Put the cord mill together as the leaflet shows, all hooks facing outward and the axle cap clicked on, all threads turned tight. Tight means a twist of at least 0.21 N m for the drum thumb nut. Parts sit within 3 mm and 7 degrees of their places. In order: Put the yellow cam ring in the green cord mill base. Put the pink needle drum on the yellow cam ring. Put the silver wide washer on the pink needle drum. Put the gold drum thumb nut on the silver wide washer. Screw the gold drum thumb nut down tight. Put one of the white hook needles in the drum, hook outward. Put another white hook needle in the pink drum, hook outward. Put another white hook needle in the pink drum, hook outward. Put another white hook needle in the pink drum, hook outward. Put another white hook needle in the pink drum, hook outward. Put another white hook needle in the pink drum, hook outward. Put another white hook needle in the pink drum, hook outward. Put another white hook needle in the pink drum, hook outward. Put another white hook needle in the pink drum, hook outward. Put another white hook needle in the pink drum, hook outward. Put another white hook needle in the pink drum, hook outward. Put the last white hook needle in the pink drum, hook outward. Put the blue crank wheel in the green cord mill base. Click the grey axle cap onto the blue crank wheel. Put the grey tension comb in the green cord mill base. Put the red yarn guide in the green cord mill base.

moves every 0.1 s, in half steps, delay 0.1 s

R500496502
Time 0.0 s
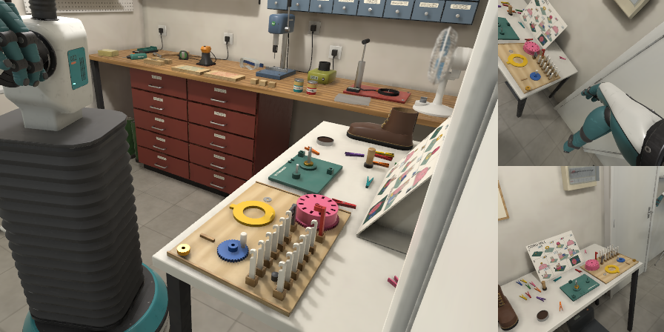C526 R423524356500600500599500488096t515488623i521606624m504606625r487607622l472604602e344527385

R501492504e502498500
R499480504e498486500
R498466502e496466501
R498450502e489440506
R500440502e482418511
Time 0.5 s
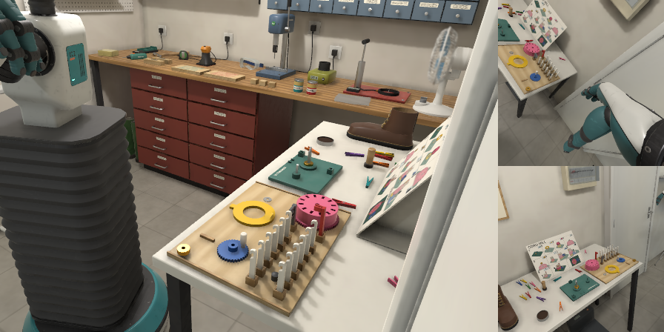C526 R422519356500600500599500488096t515488623i521606624m504606625r487607622l472604602e342519386

R503436504e482406515
R502440502e488420510
R502448502e496446503
R504452501e500454498
R504452501e500452500
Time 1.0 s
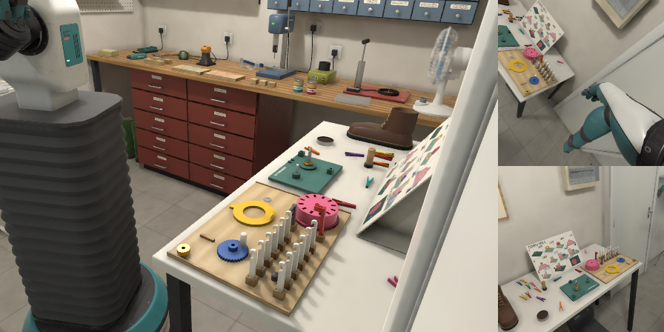C526 R422505356500600500599500488096t515488623i521606624m504606625r487607622l472604602e338500388

R504452501e500452500
R503452504e502456498
R503452504e502456498
R503458504e505468493
R502468502e510490488
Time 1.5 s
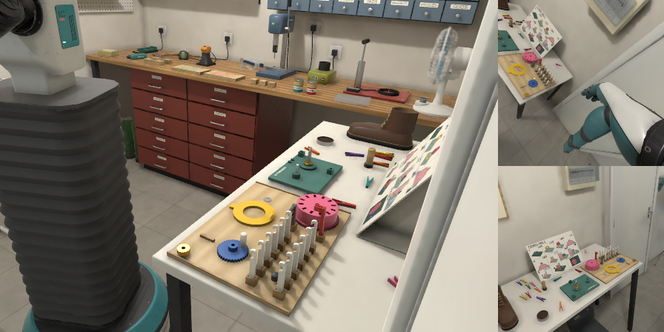C526 R422494356500600500599500488096t515488623i521606624m504606625r487607622l472604602e338487388

Re510504488
hold
hold
hold
hold
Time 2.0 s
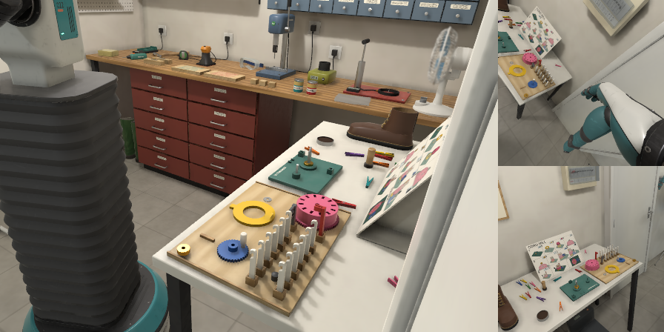C526 R423493356500600500599500488096t515488623i521606624m504606625r487607622l472604602e339488387

hold
R503498504
R509504503
R516520501499502504500
R529540501497502507500
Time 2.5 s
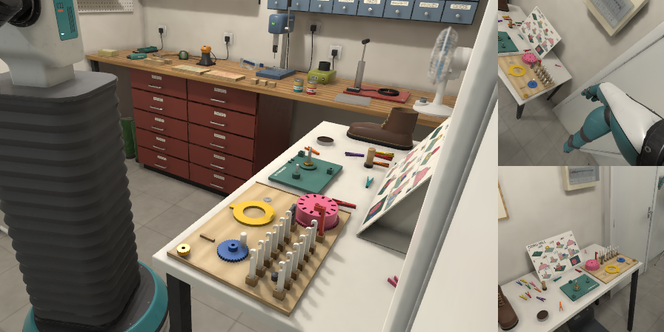C526 R424494356499600500599501487096t515488623i521606624m504606625r487607622l472604602e340489387

R541558503495504509500
R553578503496504511500
R560596506494504513500
R563612513494504511500
R565624523492504510500
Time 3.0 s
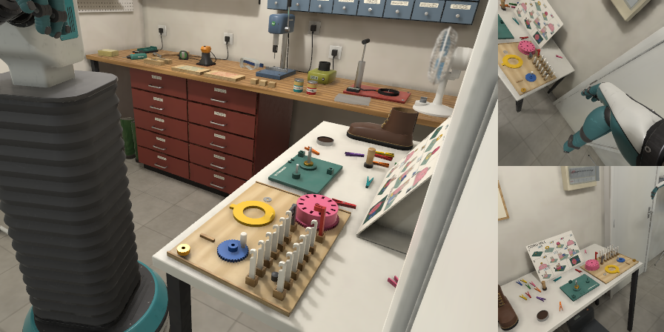C526 R436515356490599496598510484096t515488623i521606624m504606625r487607622l472604602e348498383

R564636531491504508500e547598490
R560642538491504506500e540598497
R554646551492504503500
R546646565494502499500
R538640575495502495500
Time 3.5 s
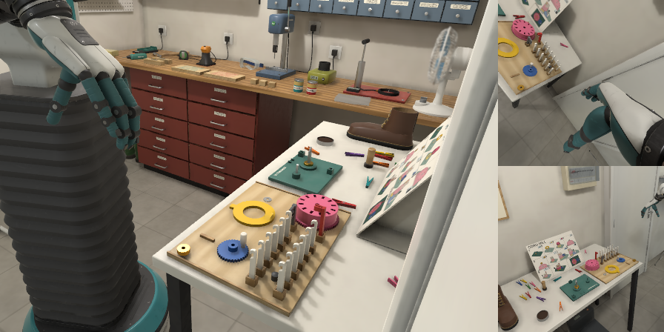C526 R450552366485598491597513480096t515488623i521606624m504606625r487607622l472604602e357525383

R527632581497504492500
R516622589500504490500
R506608590502506487500
R498592590503506485500
R493576585505508483500
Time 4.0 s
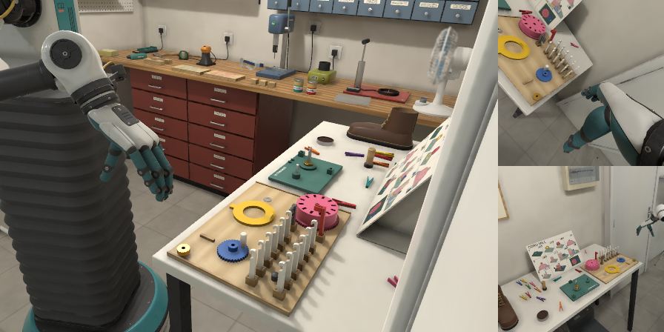C526 R454582387494599492597504475096t515488623i521606624m504606625r487607622l472604602e355552393

R486562580505508483500
R482548572505508483500
R483536564505510485500
R483524554506510487500
R485516543504508489500
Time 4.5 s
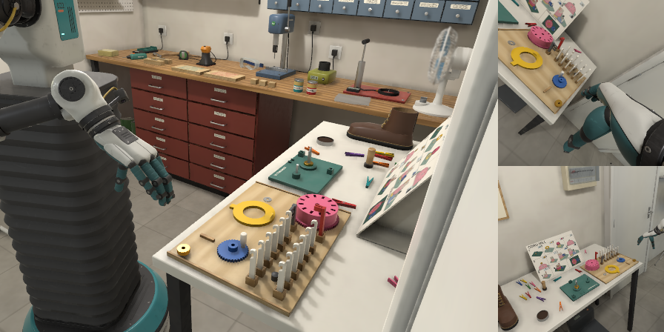C526 R450594404507600496594492467096t515488623i521606624m504606625r487607622l472604602e346569406

R487510531503506491500
R492506522503504495500
R496502513
hold
R503498504500500500500
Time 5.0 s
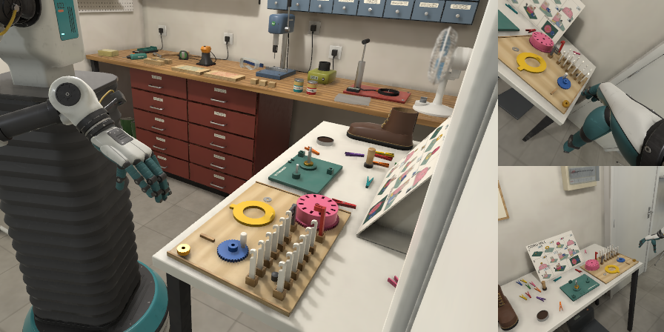C526 R448595408511599498593488465096t515488623i521606624m504606625r487607622l472604602e342572411

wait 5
R503496504
hold
hold
hold
hold
Ri498500500m500487500r500495501
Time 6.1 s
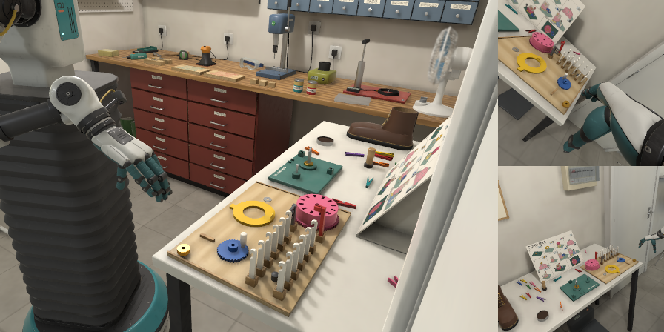C526 R448595408512599498593488465096t515488623i521606624m504606625r487607622l472604602e343572411

Ri496500500m500461491r500472499l501485506
Ri495500500m501443468r501440477l505454502
Rm502453454r502441452l507437478
Ri498500500m502477460r505466447l506452454
Rr502492467l504481457
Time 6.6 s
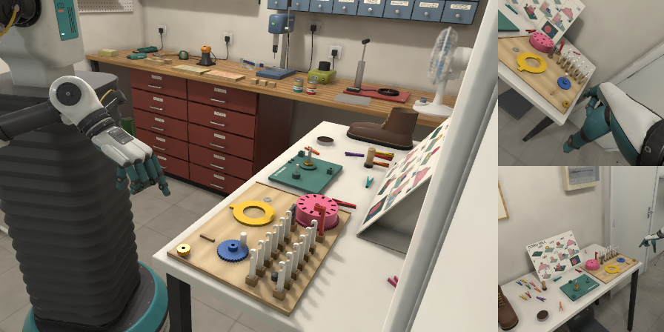C526 R448595408512599498593488464071t515488623i516604624m506544582r490540579l478540584e343572411

Rm501499492
Rl501501496
R499498504500502500500t500509501i500491501m500500499r500500499l501500498
R491500506500504502500t500512501i500489501
R475506508500510502500t500513501i500487500
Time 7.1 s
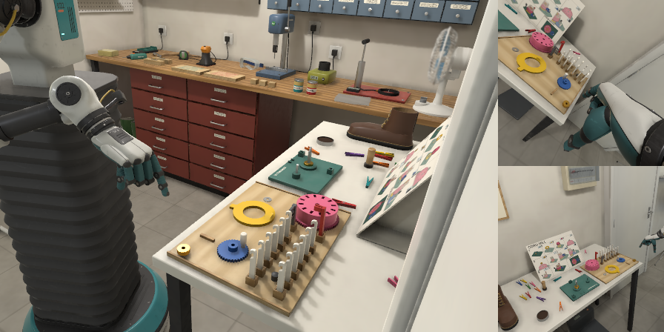C526 R447595409511599498592489463060t515495624i516597625m506544574r490540567l479539561e342573411

R455514512501518506500t500510497i499487491
R434522516503528508500t500511490i500486484
R416528519504534509500t501513483i501488484
R410530520504536509500t500510486i501490491
R416528519504534509500t501511491i501496497
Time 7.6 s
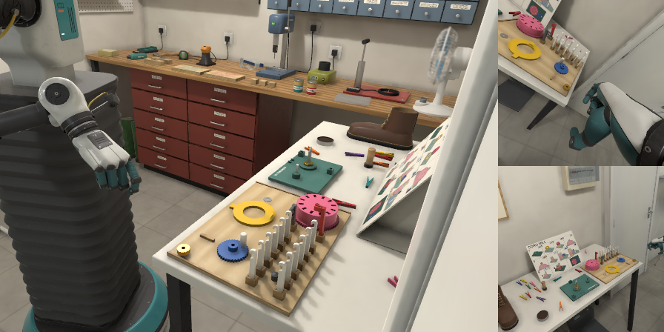C526 R430601412505600498582495443031t516514610i516576608m506544574r490540566l479539560e330573417

R433522514504528509500t500504497i501495500
R457514510501518508500t500503499
R477508506501510506500t500500499i500498499
R491504506500504502500t500506498i500494497m500500498r500500498l500501498
Rt500501500i500499500m499500500r500500499l500500499
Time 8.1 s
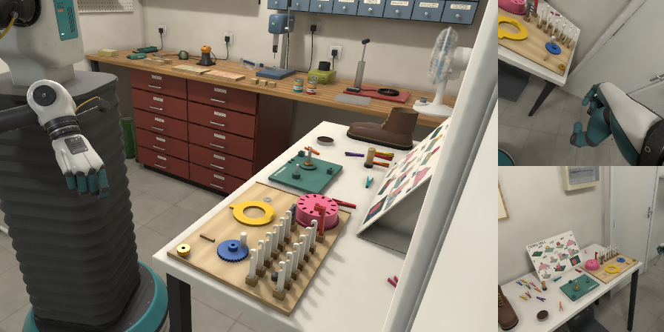C526 R419605414500600500572500431022t516521606i517571607m506544574r490540566l479539560e323574423

R503498504t500504499i501495499m500500499r500500499l500500499
Rt500500501i499503502m500500501r500500501l500500501
hold
Ri499503501
Ri500501500
R505498503
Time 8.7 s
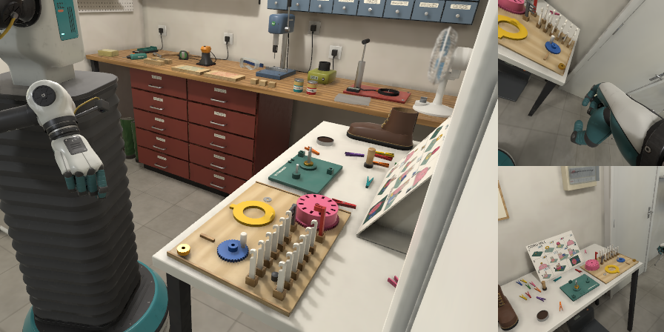C526 R419605414500600500572500431020t516523607i517571608m506544574r490540566l479539560e322574423

hold
hold
hold
B500499502
B502496509
B504492520
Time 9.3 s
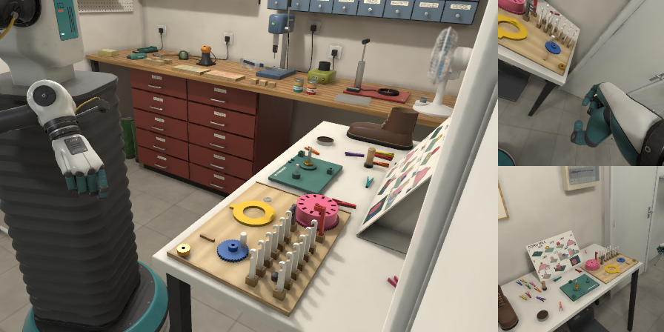C526 R419605414500600500573500431020t516523607i517571608m506544574r490540566l479539560e324574422

B507486532
R506502499 B509481544
B512476555
B514473564
B515470571
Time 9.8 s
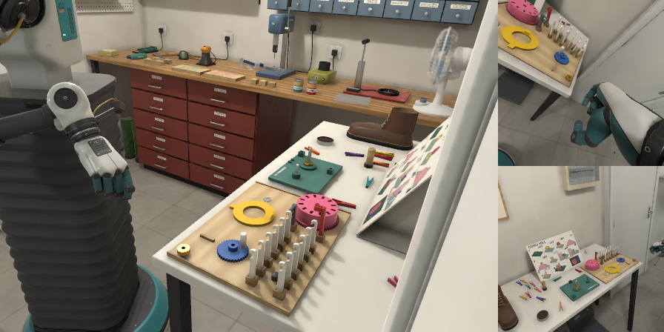C526 R437605414500600500582500443020t516523607i517571608m506544574r490540566l479539560e343574407

B516468577
B518467580
B519465583
B518466582
R503498506 B518466580
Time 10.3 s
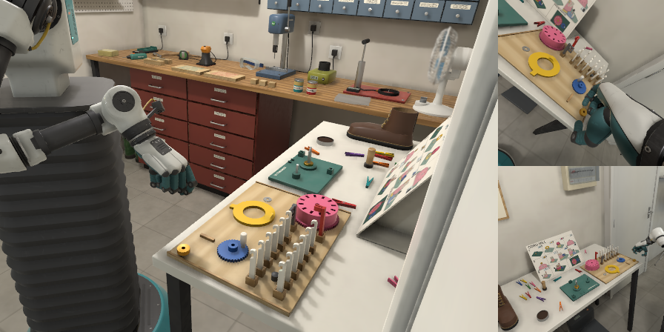C526 R468605422500600500595500468020t516523607i517571608m506544574r490540566l479539560e381575390

B517468575
B515470570
B513475561
B511478552
B509483542
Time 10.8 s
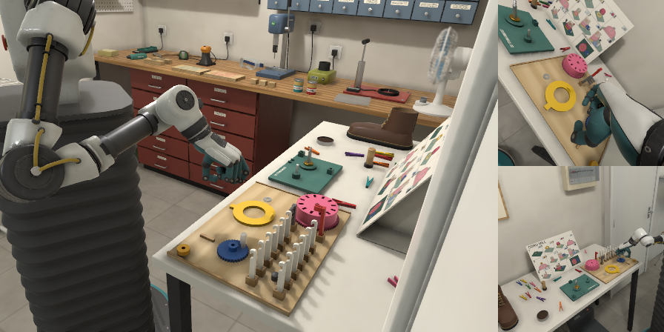C526 R494605437500600500600500492020t516523607i517571608m506544574r490540566l479539560e415575384

B506488530
B503492518
hold
hold
hold
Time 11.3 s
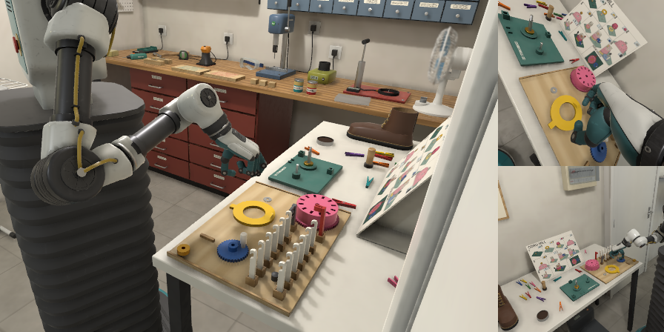C526 R501605442500600500600500500020t516523607i517571608m506544574r490540566l479539560e423575384

hold
hold
hold
hold
hold
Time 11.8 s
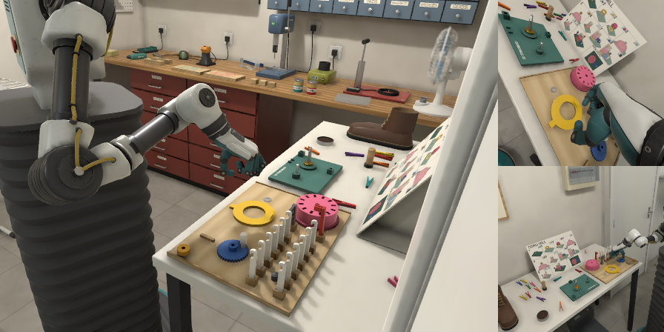C526 R500605442500600500600500500020t516523607i517571608m506544574r490540566l479539560e424575383

hold
R498510502
R496526501
R494552499
R493570497
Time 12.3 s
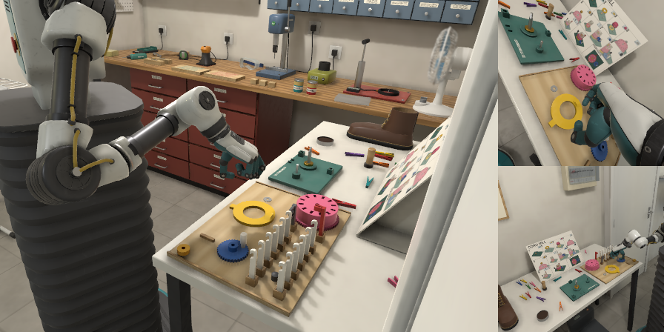C526 R500609442500600500600500500020t516523607i517571608m506544574r490540566l479539560e419577385

R493580497
R493576497
R496566501
R498558502
R503542504500500500500
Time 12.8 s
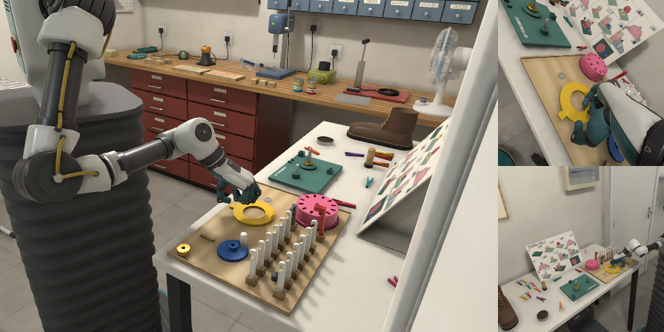C526 R498627441500600500600500500020t516523607i517571608m506544574r490540566l479539560e409581393

R502528502t501505500i500495500
R500514502
Ri501495500
R498502502i501495500
Rt500501500
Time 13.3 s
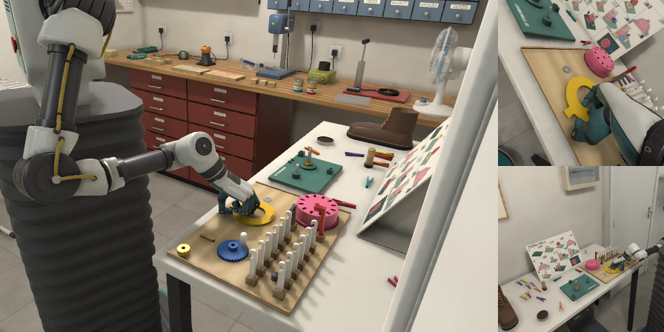C526 R499633441500600500600500500013t517527607i517567608m506544574r490540566l479539560e408582394

Rt500502500i500495500
Rt500499499i500499499
Rt500503498i500496498m500500498r500501498l500500498
Rt501507497i502493497m500500497r500500497
Rt501508497i501492497m500500497l501500497
Rt501509497i502491497m500500497r500500497l501501497
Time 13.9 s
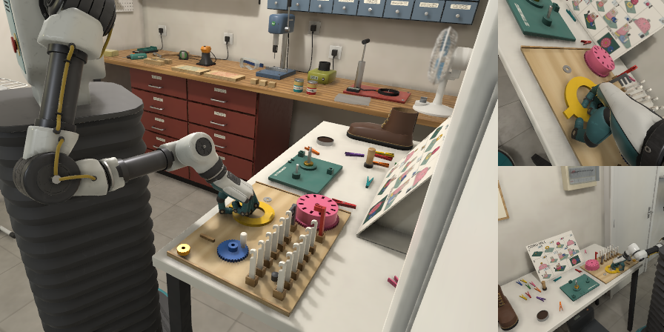C526 R499633441500600500600500500011t517528606i518565607m506544572r490540564l479539558e408582394

Ri501490497m500500497r500500497
Rm500500497r500500497l501500498
Rm500500497r500500497l500500498
R500498502
R500492502m500500497r500501497l500500498
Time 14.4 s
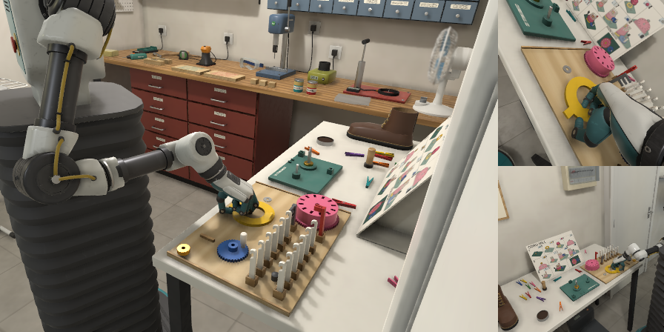C526 R499633441500600500600500500011t517528606i518564608m506544567r490540560l479540554e408582394

R500482502
R500470502t500506497i501493497m500500497l500501498
R501452504t501503498i501496498m500501498r499501499
R501432504
R514428524500502500500r499502499l500501499
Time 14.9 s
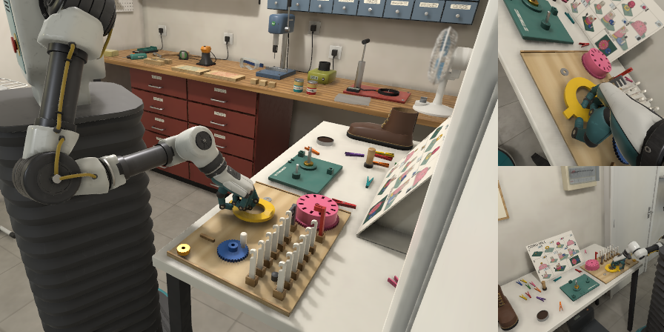C526 R499626441500600500600500500011t517529607i518564608m506544563r490541557l478541552e411580390

R536442556504504499500t500503498i501495497
R559462589506504501500t500504498i501494497
R567474602508504501500t500505498i501493497
R567478604508504501500t500506497i501492496
R567478602508506499500t500507497i502491496
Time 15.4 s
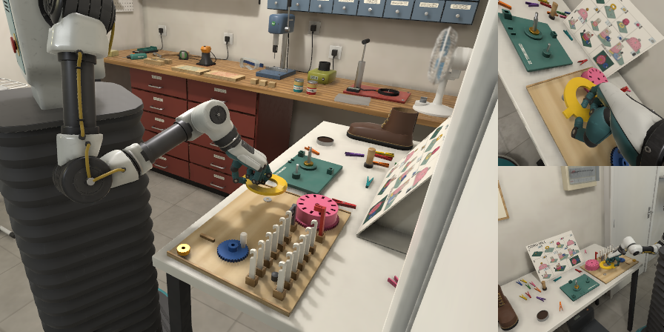C526 R510615457500600505600500497011t518529606i518564608m506545563r490543556l478542551e422592418

R567478600506506499500t500508497
R567478602508506499500t500507497m500500499
R567478602508504499500
R567480600508504499500t501508496i501490495
R567478600508506499500
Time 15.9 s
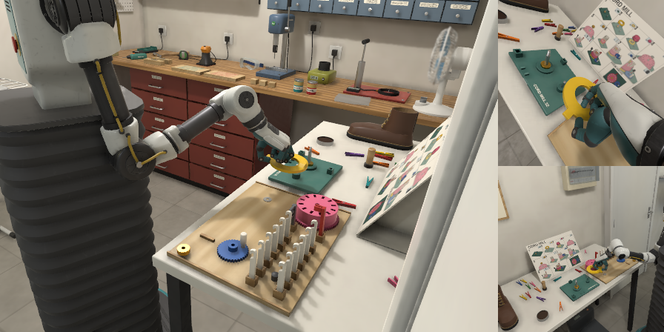C526 R527610483500599511600501492011t517529607i519564608m506545562r490543556l478542551e437591448

R567478600508506499500
R562482595508506497500
R556490586508504497500
R540504564508504497500
R520516535
